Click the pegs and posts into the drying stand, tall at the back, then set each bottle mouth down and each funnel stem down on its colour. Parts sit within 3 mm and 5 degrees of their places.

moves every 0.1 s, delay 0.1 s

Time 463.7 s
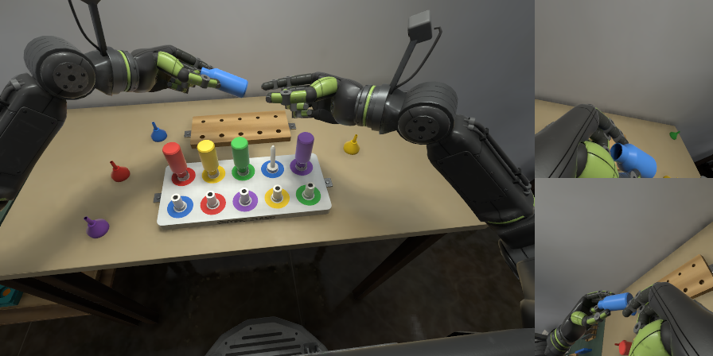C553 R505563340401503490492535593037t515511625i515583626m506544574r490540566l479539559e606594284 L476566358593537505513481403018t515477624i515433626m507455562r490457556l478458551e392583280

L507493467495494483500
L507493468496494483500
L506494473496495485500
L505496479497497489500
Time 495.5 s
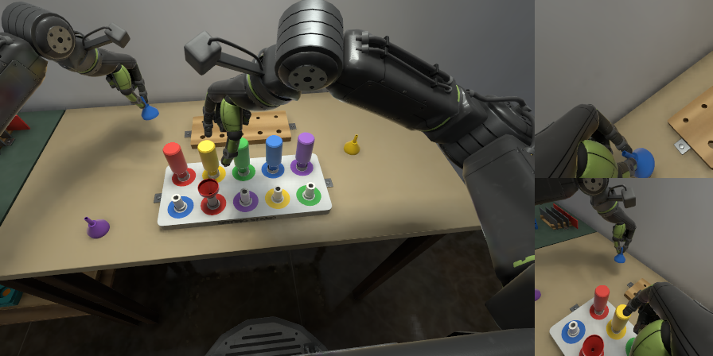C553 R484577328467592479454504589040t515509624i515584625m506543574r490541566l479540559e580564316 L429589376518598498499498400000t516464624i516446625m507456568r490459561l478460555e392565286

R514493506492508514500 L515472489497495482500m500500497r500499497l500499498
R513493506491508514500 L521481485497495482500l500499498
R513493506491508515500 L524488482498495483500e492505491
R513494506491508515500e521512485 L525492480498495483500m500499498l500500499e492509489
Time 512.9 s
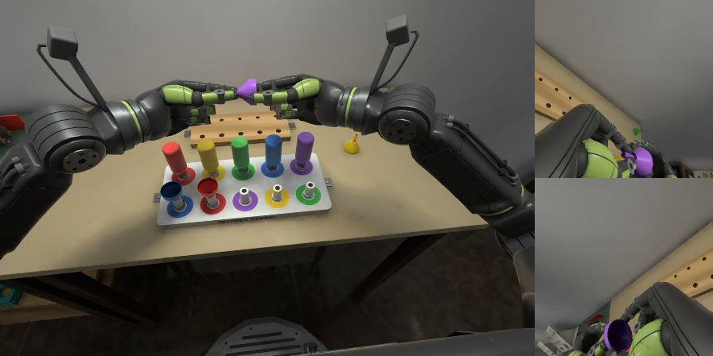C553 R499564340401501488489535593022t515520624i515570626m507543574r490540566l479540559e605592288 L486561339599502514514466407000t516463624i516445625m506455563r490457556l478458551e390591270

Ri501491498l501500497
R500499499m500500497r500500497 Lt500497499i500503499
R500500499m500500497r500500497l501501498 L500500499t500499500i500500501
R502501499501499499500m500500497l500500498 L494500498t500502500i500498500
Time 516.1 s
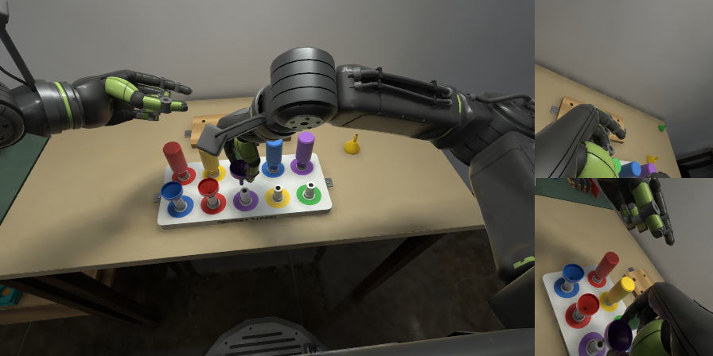C553 R492590324501600496437504578022t515520624i515569625m507545563r490543556l478542551e580562316 L467561337596526508515472405036t515488624i515418625m506456574r490460566l479461559e377576260

R501508498e500499501
Le499498500
hold
hold
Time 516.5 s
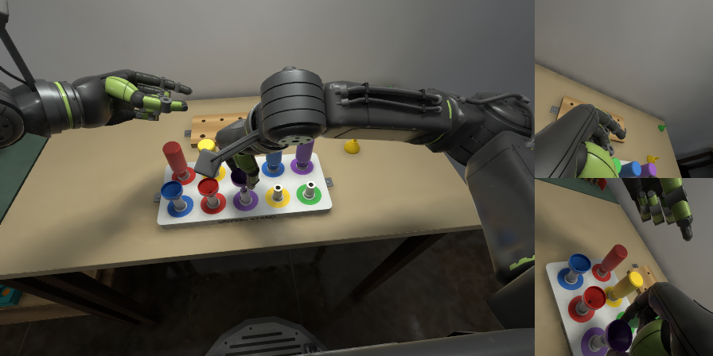C553 R492594324505600499436504577022t515520624i515569625m507545563r490543556l478542551e579562317 L467561337596526508515472405036t515488624i515418625m506456574r490460566l479461559e377576260

hold
hold
Rt499509498
R502499500 L502499499
hold
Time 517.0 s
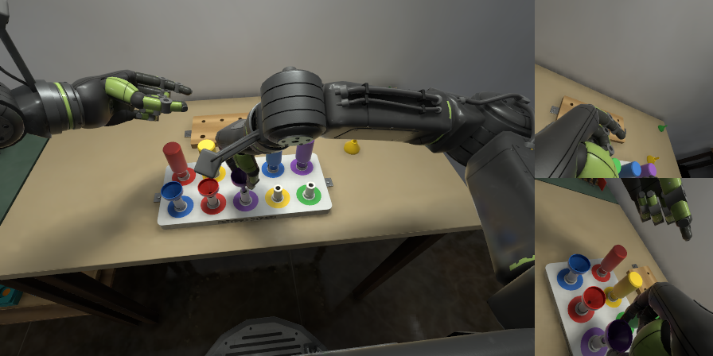C553 R492594324505600498436504577022t515520624i515569625m507545563r490543556l478542551e579562317 L467562337596526508515472405036t515488624i515418625m506456574r490460566l479461559e377576260

hold
hold
R501501500
R501503501499500501500
R501504501
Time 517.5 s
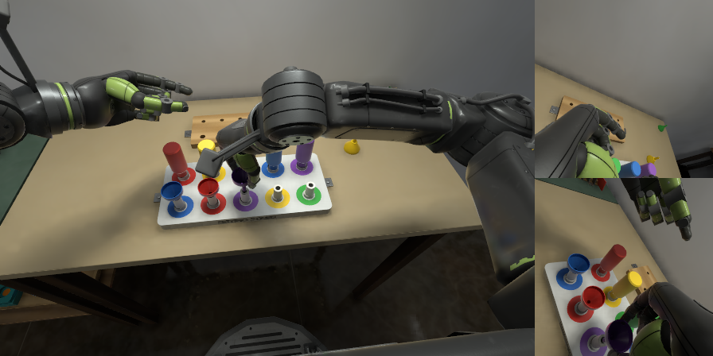C553 R492594324505600498436504577022t514520624i515569625m507545563r490543556l478542551e579562316 L467562337596526508515472405036t515488624i515418625m506456574r490460566l479461559e377576260

R502503501
R502503500
R501504499
hold
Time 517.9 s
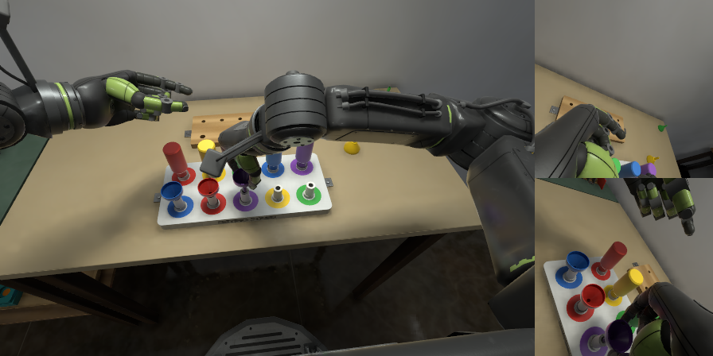C553 R493596325504600497436505577022t514520624i515569625m507545563r490543556l478542551e580564316 L467562337596526508515472405036t515488624i515418625m506456574r490460566l479461559e377576260

hold
hold
R501503499
R501506499t502509499
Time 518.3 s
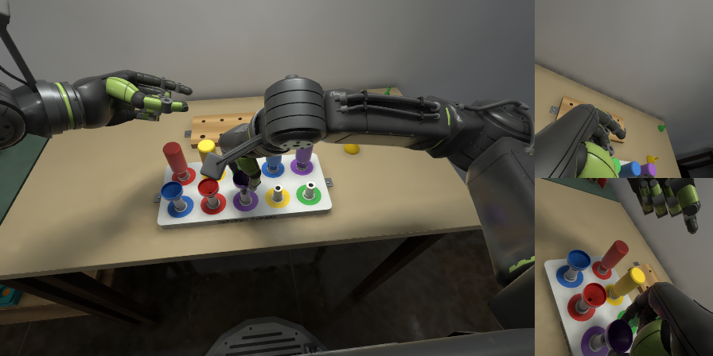C553 R493597325504600498436505577022t514520624i515569625m507545563r490543556l478542551e580564316 L467562337596526508515472405036t515488624i515418625m506456574r490460566l479461559e377576260

R500508499
R500507499
R501505499
R501502499
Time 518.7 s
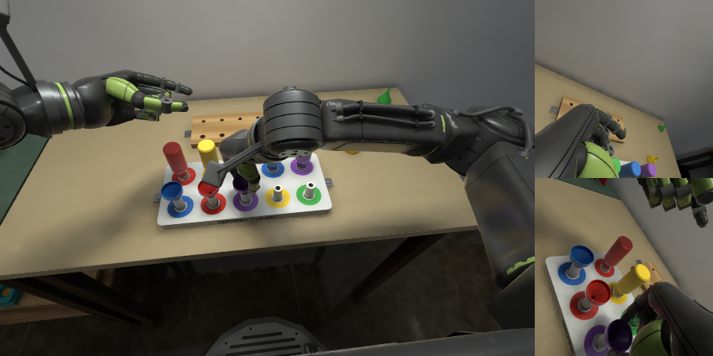C553 R492601325504600497436505577022t515520624i515569625m507545563r490543556l478542551e580566315 L467562337596526508515472405036t515488624i515418625m506456574r490460566l479461559e377576260

R501501499
R501500499
hold
hold
Rt500505499i501496499
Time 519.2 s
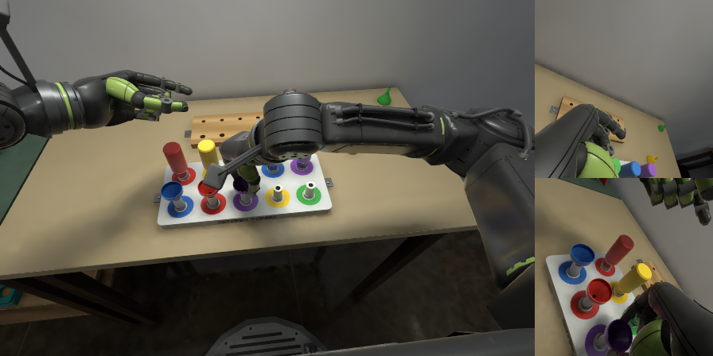C553 R492602325504600497436505577022t515520624i515569625m507545563r490543556l478542551e580567315 L467562337596526508515472405036t515488624i515418625m506456574r490460566l479461559e377576260

R501499499500501500500t499500500i500499500
Rt500498500i500502500
R501497499t500496500i500504500
R501485499t500490500i500512500m500499503r500499502l500499501
R502472499t500492500m500500506r500496503l501498505
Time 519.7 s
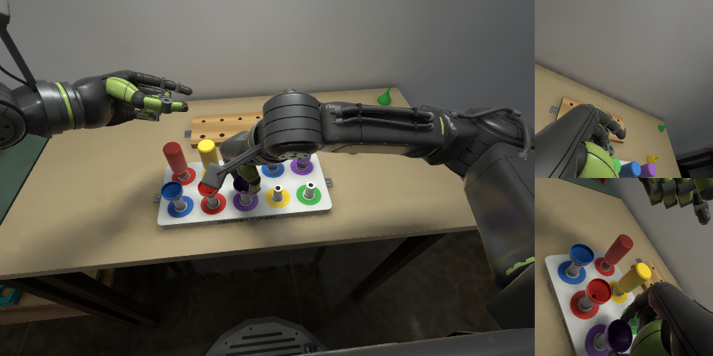C553 R493601325504600497437505577025t515518624i515571625m507545563r490543556l478542551e580567315 L467562337596526508515472405036t515488624i515418625m506456574r490460566l479461559e377576260

R506461502501501500500t500496500i500507500m500498507r500499505l500499503
R513458506501502500500m499500506r500499504l501498506
R527473515500505500500m499500505r500501505
R540493524500509500500t500501500r500499505
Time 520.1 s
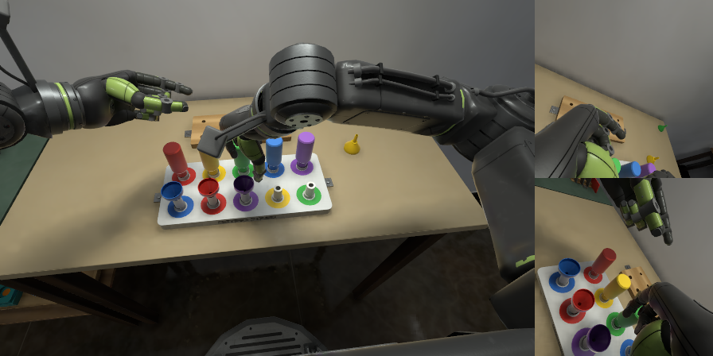C553 R495586326504600498438504578036t515511624i515581625m507543570r490541560l478540555e581558316 L467562337596526508515472405036t515488624i515418625m506456574r490460566l479461559e377576260

R546503528500510500500m500500503r500499504l500500502 L502499500500500501500
R547504529501510500500r500500502
R546504528501510500500r500500501l500500501e534501479 L501498499
R546504528501509500500e532500478
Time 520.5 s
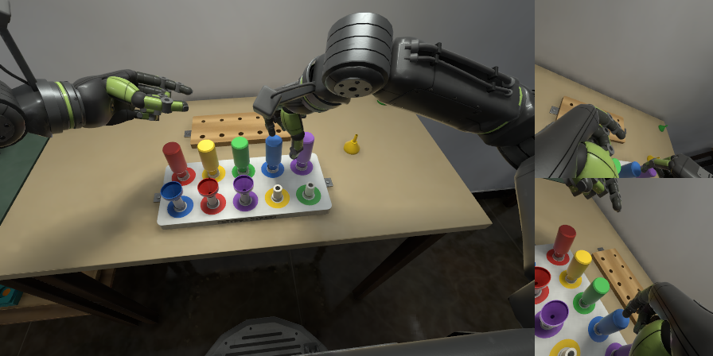C553 R514585337504600498450504586035t515512624i515581625m506543574r490540565l479539559e596559309 L467562337596526508515472405036t515488624i515418625m506456574r490460566l479461559e376576260

R545504527501509500500e527501479
R545505527501510500500e525502479
R546505528501510500500e522499480
R545504528501510501500
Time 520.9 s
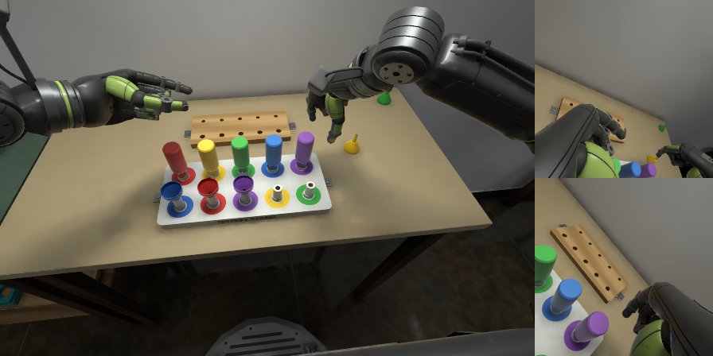C553 R534588349503600498463503593035t515512624i515581625m506543574r490540566l479539559e609559299 L467561337596526508515472405036t515488624i515418625m506456574r490460566l479461559e377575260

R545505528501510501500
R542509526501510500500
R532521519501510500500
R519532510501509500500
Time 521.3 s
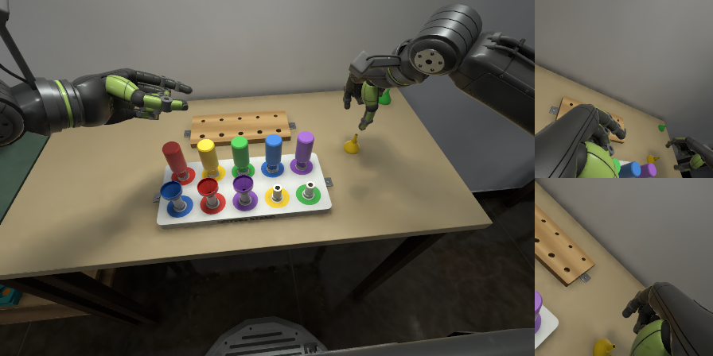C553 R554591361502600498477502597035t515512624i515581625m506543574r490540566l479539559e615559292 L467561337596526508515472405036t515488624i515418625m506456574r490460566l479461559e376575260

R508534504
R502528500
R500515499
R499504499
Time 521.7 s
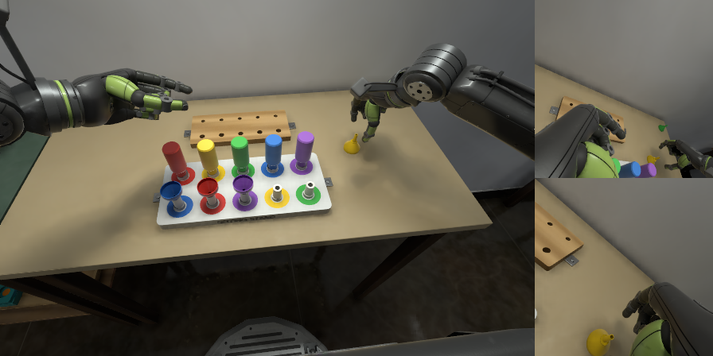C553 R559605364502600499485501599035t515512624i515581625m506543574r490540566l479539559e617564289 L467561337596526508515472405036t515488624i515418625m506456574r490460566l479461559e376575260

R499500499500501500500
hold
hold
hold
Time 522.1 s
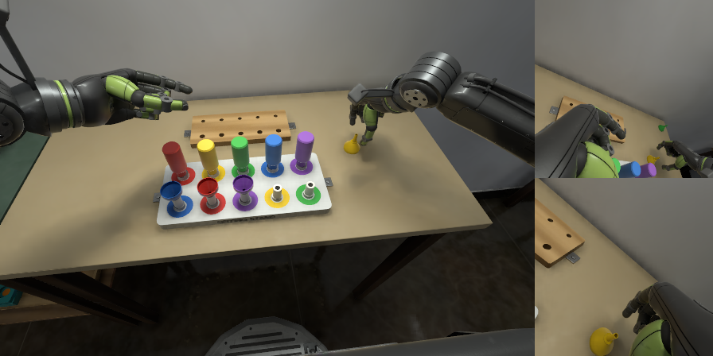C553 R559606364502600499486501599035t515512624i515581625m506543574r490540566l479539559e617565289 L467561337596526508515472405036t515488624i515418625m506456574r490460566l479461559e376575260

hold
R499498498
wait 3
R501506500t500505500i500495500
R502513500
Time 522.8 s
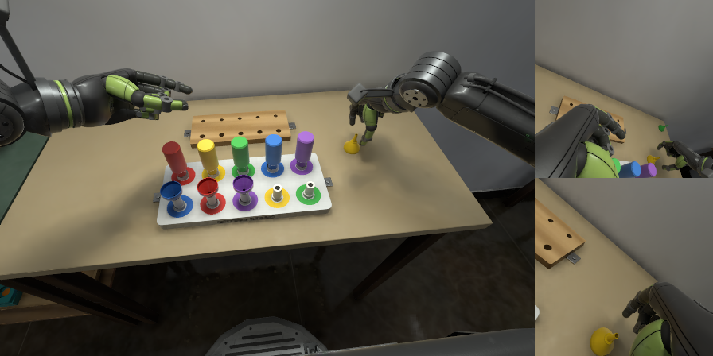C553 R559606364502600499486501599035t515512624i515581625m506543574r490540566l479539559e617565289 L467561337596526508515472405036t515488624i515418625m506456574r490460566l479461559e376575260

R501513499i500495500
R501509499t500504500i500495500
R500504499t500504500i500495500
Ri500495500
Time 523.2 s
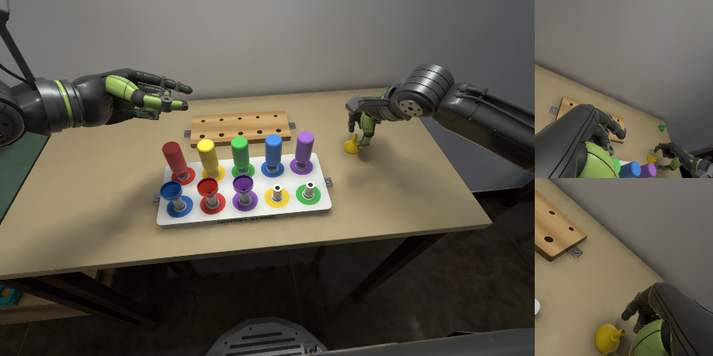C553 R559611364502600499486501599028t515517624i515576625m506543574r490540566l479539559e617567288 L467561337596526508515472405036t515488624i515418625m506456574r490460566l479461559e376575260

Rt500504500i500495500
Rt500504500i500495500
Rt500504500i500495500
Rt500504500i500495500
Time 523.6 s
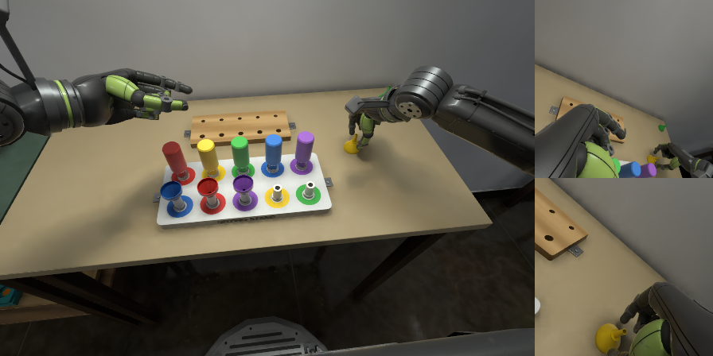C553 R559612364502600499486501599020t515522624i515570625m506543574r490540566l479539559e617567289 L467561337596526508515472405036t515488624i515418625m506456574r490460566l479461559e376575260

Rt500504500i500494500
Rt500504500i500494500
Rt500504500i501494500
Rt500505500i501494500
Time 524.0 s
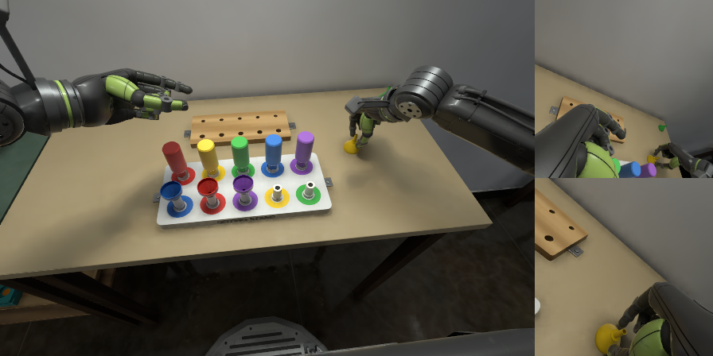C553 R559612364502600499486501599012t515526624i515564626m506543574r490540566l479539559e617567289 L467561337596526508515472405036t515488624i515418625m506456574r490460566l479461559e376575260

Rt500505500i501494500
Rt500505500i500496500
Rt500505500
Rt500505500
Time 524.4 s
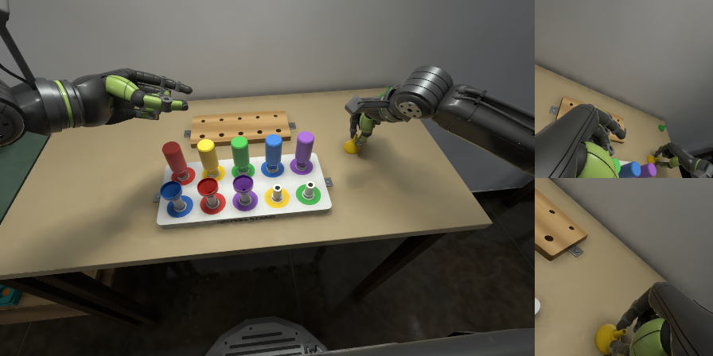C553 R559612364502600499486501599004t515532624i516557626m506543574r490540566l479539559e617567289 L467561337596526508515472405036t515488624i515418625m506456574r490460566l479461559e376575260

Rt500501499i500498499
Rt500505498i501494498m500500498r500500499l500500499
R500497499t501508498i502489497m500500497r500500497l501500497 L500499499500500499500t500502500i500498500
R501486499500500501500t500508498m500500497 L503500499500500496500
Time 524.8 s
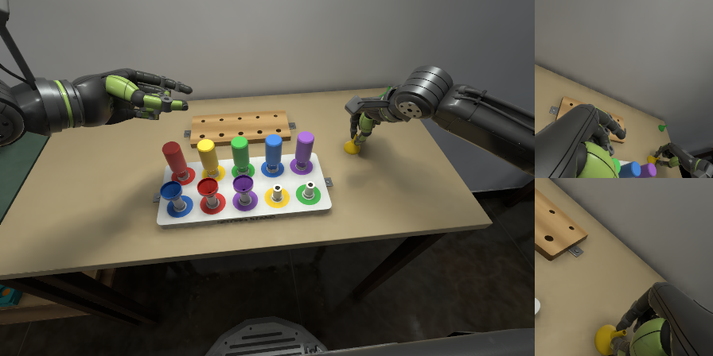C553 R559612364502600499486501599000t515535624i516555625m506543574r490540566l479539559e617567289 L467561337596526508515472405036t515488624i515418625m506456574r490460566l479461559e376575260

R501473499500500502500i501492498m500500497r500500497e502487501 L505500499499499492500
R501461500498502507500m500500497r500500497l501500498 L508499498499498488500
R502453500496503513500t501505498i501495498m500500497l500500498 L510499499498498486500
R501450499495504516500t501503499i501496499m500500497r500500497l500500498 L509500499498499487500
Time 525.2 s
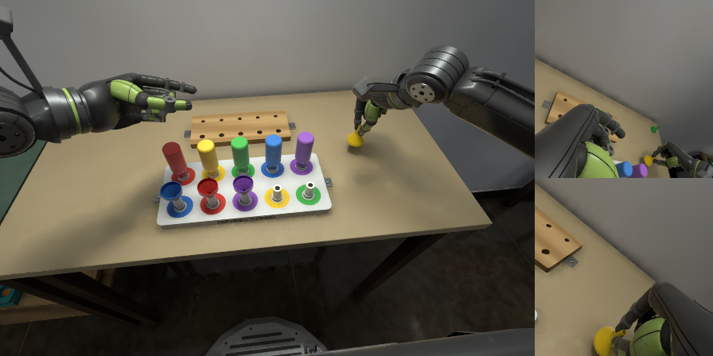C553 R559601364497600498487501599000t515536624i516554626m506544570r491540562l479539556e618563288 L469561337598516509513470406039t515490624i515416625m506456574r490460566l479461559e377579259

R498454498495504517500t501502499i501497499r499501499l500501499 L507499499499499490500
R492462496495504517500t500504499i500497499l500501500 L504499499499499494500
R485472493494504516500t500503499
R477481490495503517500t500505499i500496499m500500501
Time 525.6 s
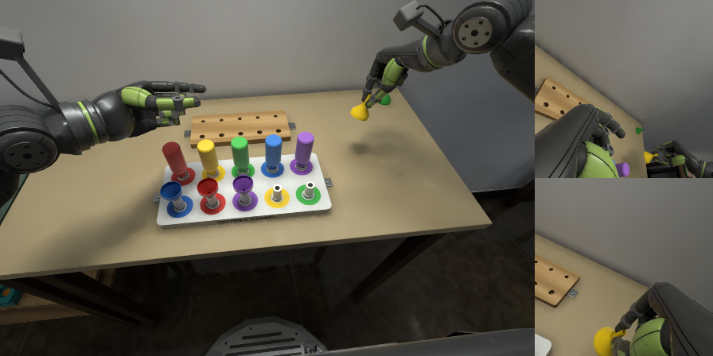C553 R557582363472596492492506600000t515535624i517554626m506544567r490541560l479540554e619559288 L473561337599501510510465407039t515490624i515416625m506456574r490460566l479461559e379583259

R472488488495503517500t501506498i501495498m500501500
R470492486495504517500t501507498i501494498m500501499r500501499l500500499
R469492486495504517500t501505499
R469492486495504517500t501506499m500500499e499505500
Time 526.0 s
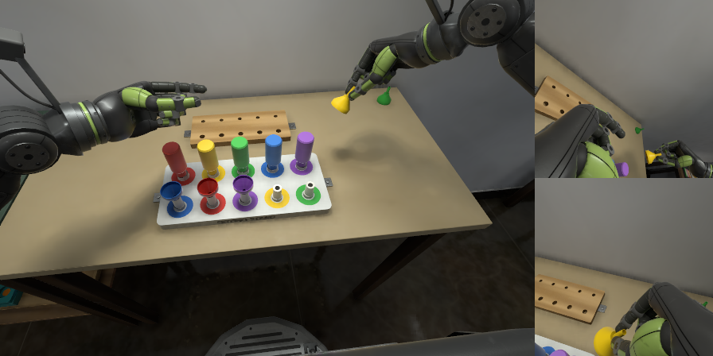C553 R544576359448584488496511599000t515536624i516554625m506544567r490541560l479540555e618560288 L473561337599500510510465407039t515490624i515416625m506456574r490460566l479461559e379583259

R469492486495504517500t501507498i501492497m500500499r500501499l500501499e499504500
R469493486495503517500t501506498i501494498r500501498e499505500
R469493486495503517500t501504499i501495499r500500499
R470493486495504517500t501503499i501497499m500499501r500500501l501500500
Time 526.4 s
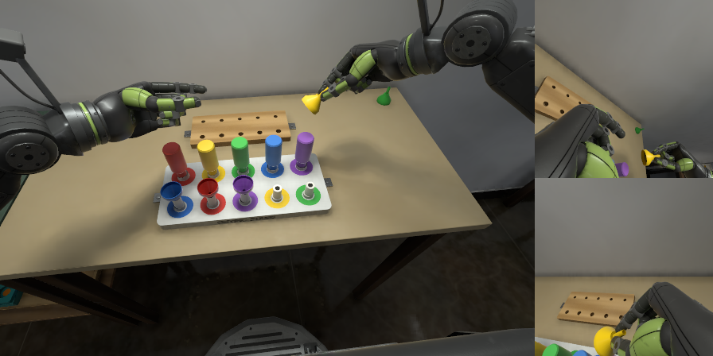C553 R530572354427567487498518598000t516536624i516553625m506545566r490542559l478541553e618562288 L473561337599500510510465407039t515490624i515416625m506456574r490460566l479461559e379583259

R470493486495504517500r500499502l501499501
R469492486495503517500t500502500i500497499m500499502r500499502l501499502
R469493485495503517500m500500502r500499502
R469494485495504517500t500505499i500496499
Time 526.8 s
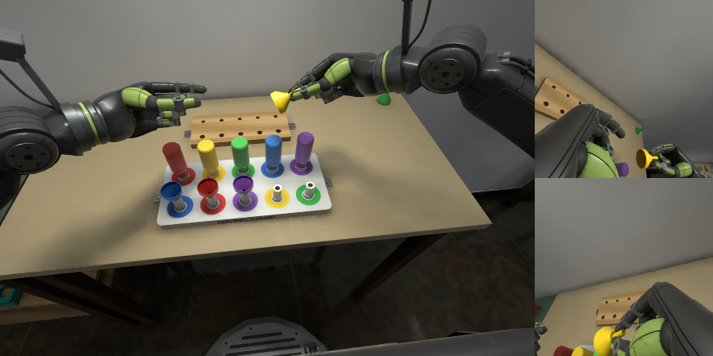C553 R515569348412545488499524597000t516535624i517554626m506544567r490541560l479540554e616567289 L473561337599501510510465407039t515490624i515416625m506456574r490460566l479461559e379583259

R469494485495504517500t500504499
R468493486494504516500t500503499i500497499m500500501l500500501
R469493486495503516500t500502499i500498499r500500501
R474494488496503514500m500500502l500499501e482522507
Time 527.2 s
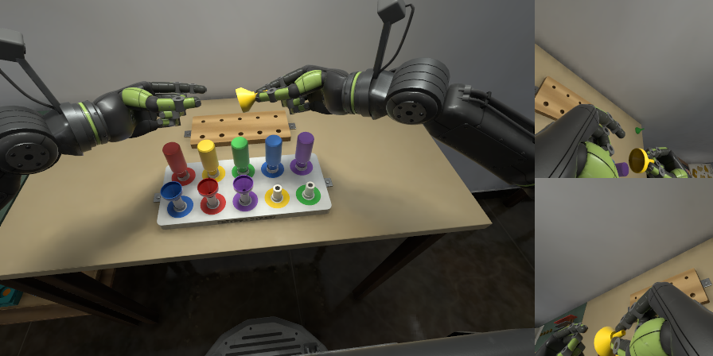C553 R500566343403521491498531595000t515535625i516554626m506544569r490541561l479540555e611575293 L473561337599501510510465407039t515490624i515416625m506456574r490460566l479461559e379583259

R481496490496503511500t500501500r500500502l500499501
R490497494498501506500t500502500m500500502l500500501
R497498498500500502500t501505499i501496499
Rt501504499m500500499r500500499l501500500
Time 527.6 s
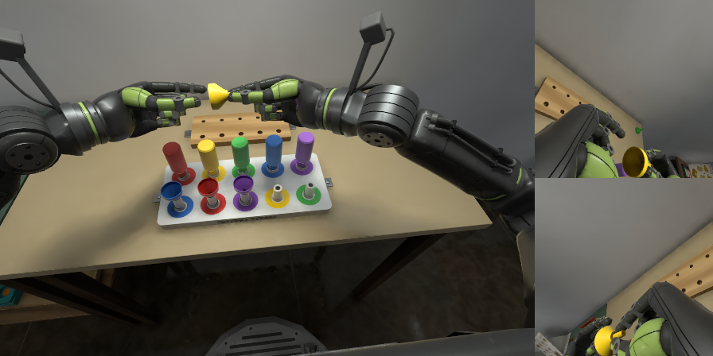C553 R491563339400505494496535594000t515534625i516554626m506544571r490541563l478539557e604583295 L473561337599500510510465407039t515490624i515416625m506456574r490460566l479461559e379583259

R501499499
Rt500502499i500497499m500500499
Ri500498499
R501500499m500500501r500500501
